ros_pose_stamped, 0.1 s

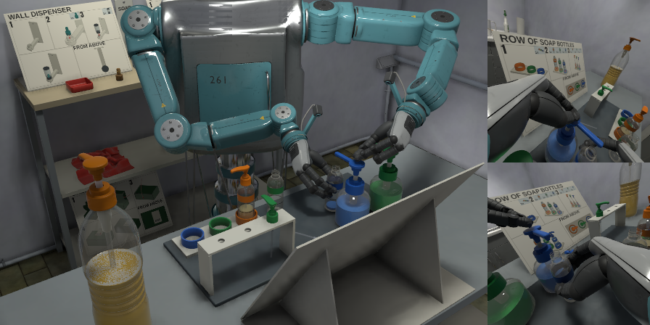R 425 214 76, 42 72 -55, 87 -50 1, 31, tips 14 23 124, 23 69 125, 6 69 125. L 479 257 180, 0 -82 -57, -100 0 0, 0, tips 18 -39 125, 18 -49 125, 7 -44 66. Base. Camera 1445 -40 707, -88 4 -48, 6 100 -2
right_pose: {position: {x: 0.4251, y: 0.2141, z: 0.0761}, orientation: {x: -0.761, y: -0.443, z: -0.412, w: 0.234}}
right_gripper: {position: 0.0313}
right_thumb: {thumb_x: 0.0144, thumb_y: 0.0231, thumb_z: 0.1240}
right_index: {index_x: 0.0230, index_y: 0.0693, index_z: 0.1250}
right_middle: {middle_x: 0.0060, middle_y: 0.0694, middle_z: 0.1246}
left_pose: {position: {x: 0.4787, y: 0.2568, z: 0.1802}, orientation: {x: 0.625, y: -0.628, z: 0.328, w: 0.327}}
left_gripper: {position: 0.0000}
left_thumb: {thumb_x: 0.0180, thumb_y: -0.0395, thumb_z: 0.1245}
left_index: {index_x: 0.0176, index_y: -0.0493, index_z: 0.1251}
left_middle: {middle_x: 0.0066, middle_y: -0.0442, middle_z: 0.0656}
base: {forward: 0.0000, left: 0.0000, turn_left: 0.000}

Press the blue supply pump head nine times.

right_pose: {position: {x: 0.4251, y: 0.2142, z: 0.0761}, orientation: {x: -0.762, y: -0.443, z: -0.411, w: 0.235}}
right_gripper: {position: 0.0165}
right_thumb: {thumb_x: 0.0162, thumb_y: 0.0471, thumb_z: 0.1170}
right_index: {index_x: 0.0216, index_y: 0.0564, index_z: 0.1218}
right_middle: {middle_x: 0.0056, middle_y: 0.0567, middle_z: 0.1199}
left_pose: {position: {x: 0.4794, y: 0.2564, z: 0.1587}, orientation: {x: 0.625, y: -0.628, z: 0.328, w: 0.328}}
left_thumb: {thumb_x: 0.0176, thumb_y: -0.0610, thumb_z: 0.1145}
left_index: {index_x: 0.0206, index_y: -0.0295, index_z: 0.1145}
left_middle: {middle_x: 0.0061, middle_y: -0.0443, middle_z: 0.0659}
